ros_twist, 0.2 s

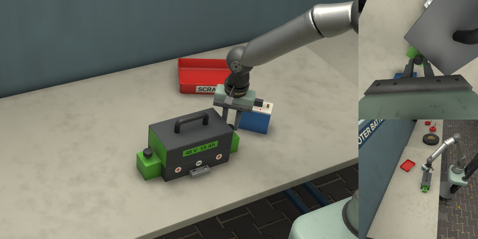R 477 176 924, 0 0 -100, 65 76 0, 24. Camera -519 916 1918, 68 -39 -63, -45 -89 6

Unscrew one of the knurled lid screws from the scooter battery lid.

twist: {linear: {x: -0.010, y: -0.005, z: 0.000}, angular: {x: 0.04, y: 0.01, z: -2.19}}
gripper: {position: 0.039}
